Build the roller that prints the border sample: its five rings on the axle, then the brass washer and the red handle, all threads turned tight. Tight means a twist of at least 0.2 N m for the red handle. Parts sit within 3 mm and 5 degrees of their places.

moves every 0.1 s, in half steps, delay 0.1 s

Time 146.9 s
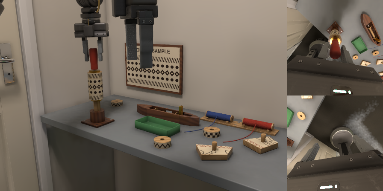C515 R498520387500600500525500403110e463439324 L455534503500600500600500502038e436438442

L500500500500382500500
L500500500500384500500e504502498
L500498500500384500500e502502500
L500500500500384500500e504502500
L500500500500384500500
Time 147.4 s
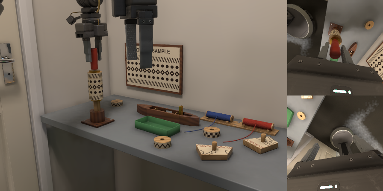C515 R498520387500600500525500403110e463439324 L455534503500600500550500587038e436438442

L500500500500382500500
L500498498500410500462
hold
L500500498500518500500
L500500500500572500500
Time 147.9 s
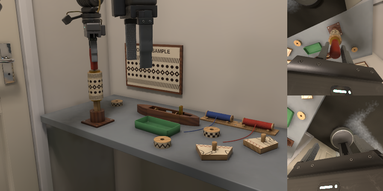C515 R498520387500600500525500403110e463439324 L455534503500600500471500596038e433437443

L500500500500602500500
L500500500500614500500
L500500500500616500500
L500500500500616500500
L500500500500616500500
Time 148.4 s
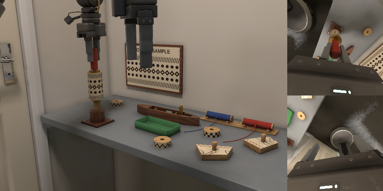C515 R498520387500600500525500403110e463439324 L455534503500600500551500586028e439439441

L500500500500616500500e522512496
L500500500500618500500
L500500500500616500500
L500500500500616500500
L500500500500616500500
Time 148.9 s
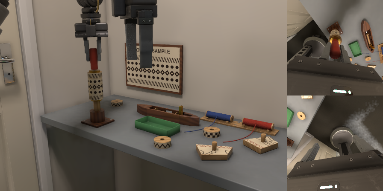C515 R498520387500600500525500403110e463439324 L455534503500600500600500501028e445443440

L500500500502616500500e522516496
L498500500502616500500
L498500500500616500500
L500500500500616500500
L500500500500616500500e520518498
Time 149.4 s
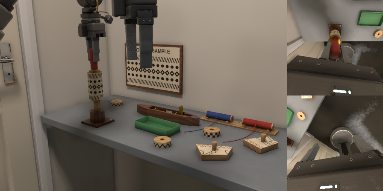C515 R498520386500600500525500403110e463439324 L455534503500600500552500415028e451447440

L500500500500616500500
L500500500500616500500
L500500500500616500500e520516500
L498502500502618500500
L498502500502616500500e506506498
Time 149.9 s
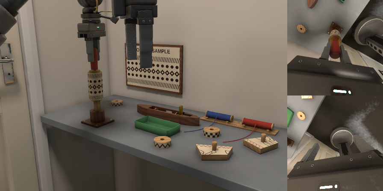C515 R498520387500600500525500403110e463439324 L455534503500600500454500411028e456452440

L500500500500616500500e500502500
L500500500500616500500e498500500
L500502500500616500500e500498500
L500502500500616500500
L500502500500616500500e506506502
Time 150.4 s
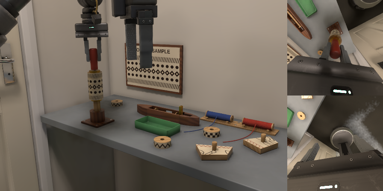C515 R498520387500600500525500403110e463439324 L455534503500600500400500494028e457453440

L500502500500618500500e500502500
L500502500500592500500
L500500500500548500500
hold
hold
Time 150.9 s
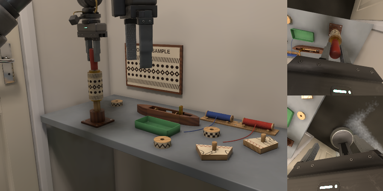C515 R498520386500600500525500403110e463439324 L455534503500600500428500569028e458454440

hold
L500500500500500500510
hold
hold
hold
L498500498500492500500
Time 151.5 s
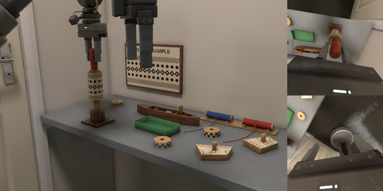C515 R498520387500600500525500403110e463439324 L455534503500600500428500570038e458454440

L498500498500454500500
L500500500500412500500e484482498
L500500500500390500500
L500498500500384500500
L500498500500382500500
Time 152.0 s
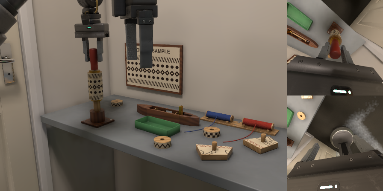C515 R498520387500600500525500403110e463439324 L455534503500600500401500516038e456452440

L500500500500384500500e478480498
L500500498500382500500
L500498498500382500500
L500498500500382500500e476480500
L500500500500384500500
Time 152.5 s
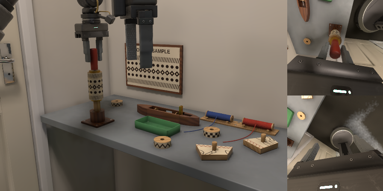C515 R498520387500600500525500403110e463439324 L455534503500600500437500423038e451447440

L500500500502384500500
L500500500500384500500
L500498500500382500500e472480502
L500500500500384500500
L500500498500386500500
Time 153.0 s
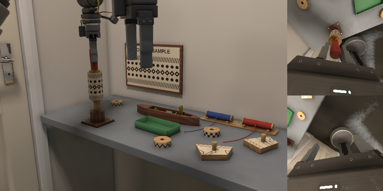C515 R498520387500600500525500403110e463439324 L455534503500600500534500406038e445443440

L500500498500384500500
L500498500500382500500e470484504
L500498500500384500500
L500500500500384500500
L500500500500382500500e488494502
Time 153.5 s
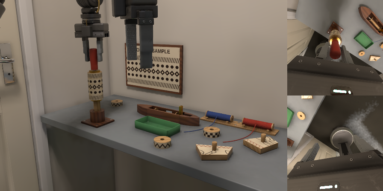C515 R498520387500600500525500403110e463439324 L455534503500600500598500480038e438439442

L500500500500382502500
L500500498500382502500e500500498
L500500498500382500500e506502496
L500500500500384500500
L500498500500384500500e500498500
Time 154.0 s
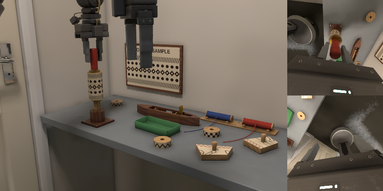C515 R498520387500600500525500403110e463439324 L455534503500600500566500575038e436438442

L500498500500384500500
L500500500500384500500
L500500500500390500462
L498500500500432500500
L500498498500484500500
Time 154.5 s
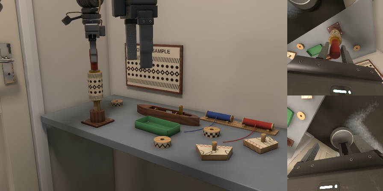C515 R498520387500600500525500403110e463439324 L455534503500600500475500597038e433437443

L500500498500546500500
L500500500500590500500
L500500500500612500500
L500500500500616500500
L500500500500616500500
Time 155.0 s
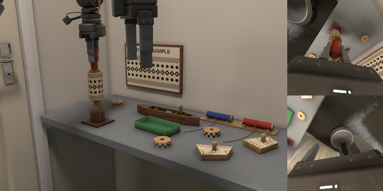C515 R498520386500600500525500403110e463439324 L455534503500600500532500595028e436438442

L500500500500616500500
L500500498500618500500
L500500498500618500500
L500500500500616500500
L500500500500616500500
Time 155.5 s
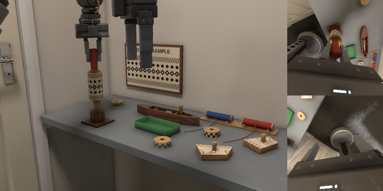C515 R498520387500600500525500403110e463439324 L455534503500600500598500521028e444442440

L500500500500616500500e522516496
L500500498502616500500
L498500500500616500500
L498500500500616500500
L500500500500616500500e518514500
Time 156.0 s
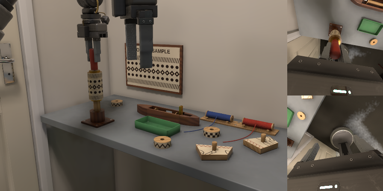C515 R498520386500600500525500403110e463439324 L455534503500600500568500427028e450447440

L500500498500616500500
L500500500500616500500
L500500500500616500500
L500500500500618500500
L498500500500616500500e516516500
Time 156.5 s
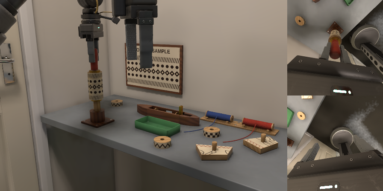C515 R498520387500600500525500403110e463439324 L455535503500600500473500404028e455451440

L498500500500616500500
L498500500500616500500e502502498
L500500500500616500500
L500500500500616500500e496494498
L500500500500618500500
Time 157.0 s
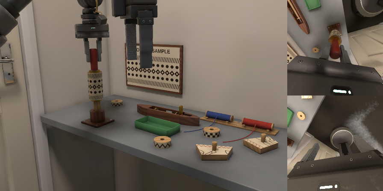C515 R498520386500600500525500403110e463439324 L455535503500600500403500474028e458454440

L500500500500616500500e502502500
L500500500500616500500e498498500
L500500500500610500500
L498500498500570500500
L500500500500530500500
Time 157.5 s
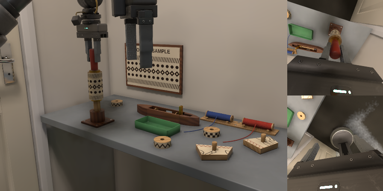C515 R498520386500600500525500403110e463439324 L455535503500600500425500566028e458454440

hold
hold
hold
L500500500500498500510
hold
hold
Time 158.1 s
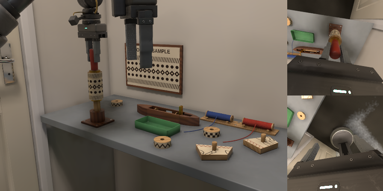C515 R498520386500600500525500403110e463439324 L455535503500600500428500570032e459455440

hold
L500500498500476500500
L500500498500432500500e484484498
L500498500500398500500
L498498500500384500500
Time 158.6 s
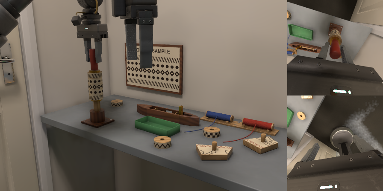C515 R498520387500600500525500403110e463439324 L455535503500600500416500554038e458454440

L498500500500384500500
L500500500500382500500e478480498
L500500500500382500500
L500498498500382500500
L500498498500384500500e478480498
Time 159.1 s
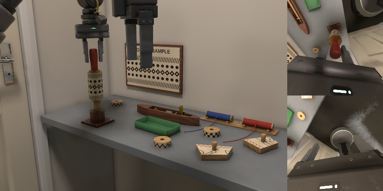C515 R498520387500600500525500403110e463439324 L455535503500600500411500454038e452449440

L500498500502384500500
L500500500500384500500
L500500500500384500500e476482502
L500500500500384500500
L500498500500382500500
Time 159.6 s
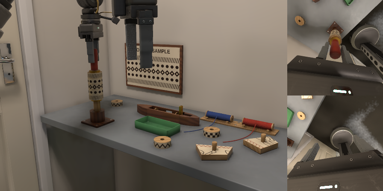C515 R498520386500600500525500403110e463439324 L455535503500600500493500400038e447444440

L500498498500382500500
L500500498500384500500e472482504
L500500500500384500500
L500500500500384500500
L500500500500384500500
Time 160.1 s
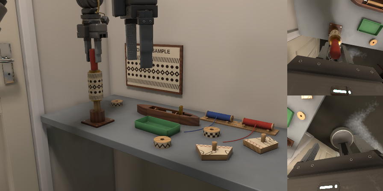C515 R498520386500600500525500403110e463439324 L455535503500600500583500444038e440440441

L500500500500382502500
L500498500500384502500e488494502
L500498498500382500500e494498500
L500500498500384500500e498498498
L500500500500384500500e504502498
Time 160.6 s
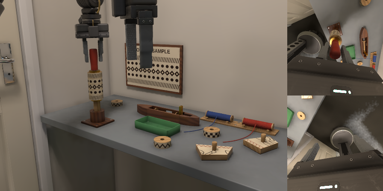C515 R498520387500600500525500403110e463439324 L455535503500600500591500542038e436438442

L500500500500384500500
L500500500500382500500e500500500
L500498500500382500500
L500498500500384500500
L500500500500408500462
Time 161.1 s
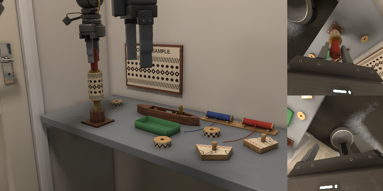C515 R498520387500600500525500403110e463439324 L455535503500600500511500599038e436438442

hold
L500500500500516500500
L500498498500572500500
L500498498500604500500
L500500498500616500500
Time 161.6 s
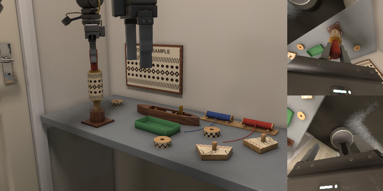C515 R498520387500600500525500403110e463439324 L455535503500600500492500600028e435438443

L500500500500616500500
L500500500500616500500
L500500500500616500500
L500500500500616500500
L500500500502618500500
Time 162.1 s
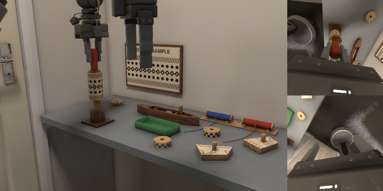C515 R498520387500600500525500403110e463439324 L455535503500600500581500559028e442441441

L500500500502616500500e524514494
L500500500502616500500
L500500500500616500500
L500500500500618500500
L500500498500616500500
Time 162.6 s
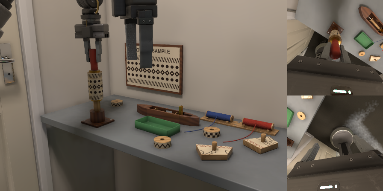C515 R498520387500600500525500403110e463439324 L455535503500600500592500460028e449445440

L498500498500616500500e518516498
L498500500500614500500
L498500500500616500500
L500500500500618500500
L500500500502616500500e520516498
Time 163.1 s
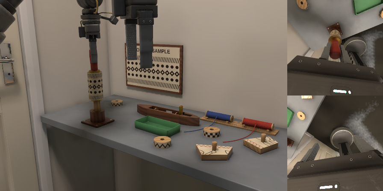C515 R498520387500600500525500403110e463439324 L455535503500600500514499401028e454450440

L500500500502614500500
L500500500502616500500
L500500500500618500500e504504498
L500500500500618500500
L498500500500616498500e494496498
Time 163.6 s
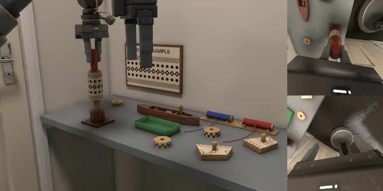C515 R498520386500600500525500403110e463439324 L455535503500600500429500429028e458454440

L498500500500616500500e498498498
L500500500500618500500
L500500500500616500500e500500500
L500500500500616500500
L500500500500592500500
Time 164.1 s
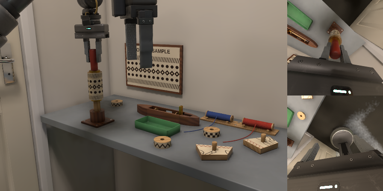C515 R498520387500600500525500403110e463439324 L455535503500600500406500534028e458454440

L500500500500548500500e504504500
L500500500500514500500
hold
hold
L500500500500500500510
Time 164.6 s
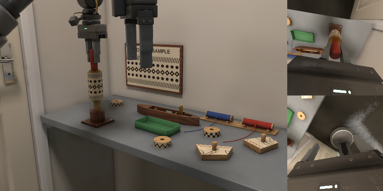C515 R498520386500600500525500403110e463439324 L455535503500600500428500570028e458455440

hold
hold
hold
L500500498500492500500
L500500498500454500500
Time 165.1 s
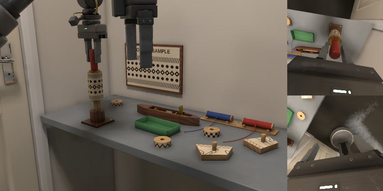C515 R498520387500600500525500403110e463439324 L455535503500600500428500569038e458455440

L500498500500412500500
L500498500500388500500e482480498
L500498500500382500500
L500500500500384500500
L500500500500384500500e478480498
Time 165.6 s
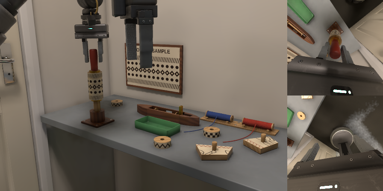C515 R498520387500600500525500403110e463439324 L455535503500600500400500494038e456451440

L500500500500384500500
L500498498500382500500
L500498500500382500500
L500498500500384500500e476480500
L500500500500384500500
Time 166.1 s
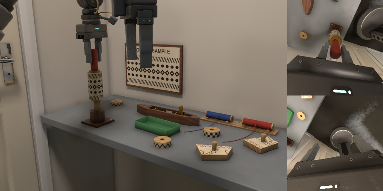C515 R498520386500600500525500403110e463439324 L455535503500600500454500411038e450447440

L500500498500384500500
L498500498500382500500e476482500
L500498500500382500500
L500498500500382500500
L500500500500384502500e474484504
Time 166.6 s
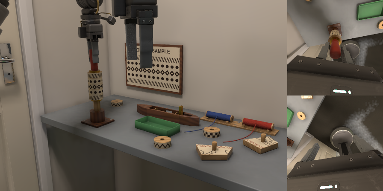C515 R498520386500600500525500403110e463439324 L455535503500600500553499415038e444442441

L500500500500384502500
L500500500500384500500
L500500500502384500500
L500500498500384500500
L500498498500384500500e488494502
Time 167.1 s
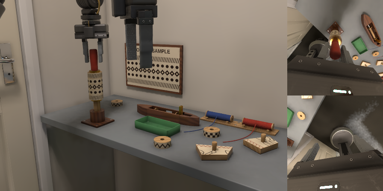C515 R498520387500600500525500403110e463439324 L455535503500600500600500502038e438439442

L500498500500384500500e498500500
L500500500500384500500
L500500500500382500500e504502500
L498500500500382500500
L500500500500384500500e504502500
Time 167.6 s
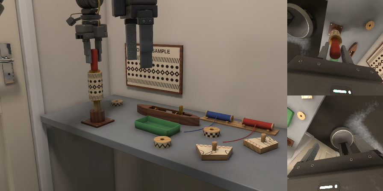C515 R498520387500600500525500403110e463439324 L455535503500600500549500587038e436438442

L500500498500382500500
L500498500500392500462
L500498500498434500500
L500500500498484500500
L500500500500546500500
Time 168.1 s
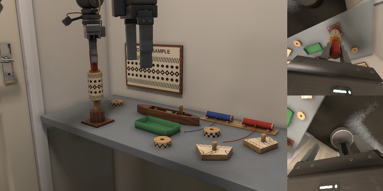C515 R498520386500600500525500403110e463439324 L455535503500600500471500596029e434437443

L500500498500590500500
L500500498500612500500
L500500500500616500500
L500500500500616500500
L500500500500616500500
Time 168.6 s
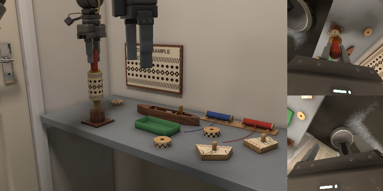C515 R498520387500600500525500403110e463439324 L455535503500600500551500586028e439440442

L500500500500616500500
L500500500502616500500
L500500500502616500500e524514494
L500500500500618500500
L500500500500616500500
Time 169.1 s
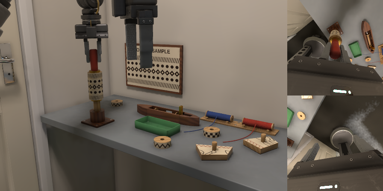C515 R498520387500600500525500403110e463439324 L455535503500600500600500501028e446444440

L500500500500616500500
L500500500500616500500
L500500500500616500500e518516498
L498500500500616500500
L498500500500616500500
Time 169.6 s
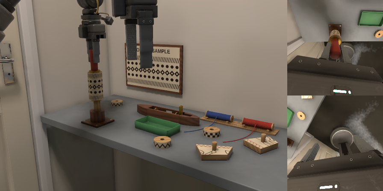C515 R498520387500600500525500403110e463439324 L455535503500600500553500415028e452448440

L500500500500618500500
L500500500500616500500
L500500498500614500500e516516500
L500500498500616500500
L498500500500616500500e508506500
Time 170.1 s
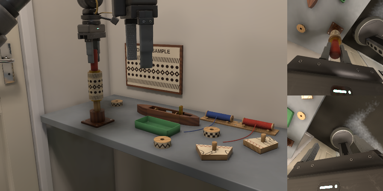C515 R498520387500600500525500403110e463439324 L455535503500600500455500411028e457453440

L498500500500618500500e502500502
L498500500500618500500e500500500
L500500500500616500500e498498500
L500500500500618500500
L500502500500616500500e502502500
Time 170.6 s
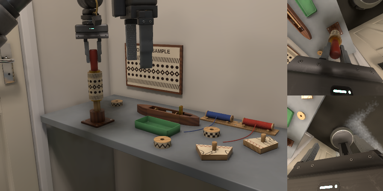C515 R498520386500600500525500403110e463439324 L455535503500600500400500493028e458454440

L500502500500616500500e498500500
L500502500500608500500
L500500500500572500500
L500500500500532500500
hold
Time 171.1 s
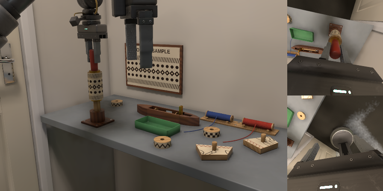C515 R498520387500600500525500403110e463439324 L455535503500600500427500568028e459455440

hold
L500500500500502500510
hold
hold
hold
L500500500500494500500
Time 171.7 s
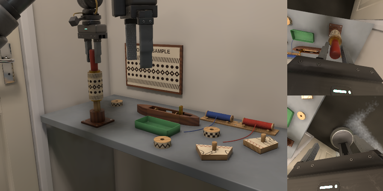C515 R498520387500600500525500403110e463439324 L455535503500600500428500569038e459455440

L500500500500462500500
L500500500500426500500e486484498
L498500500500408500500
L498500498500402500500
L500498498500404500500
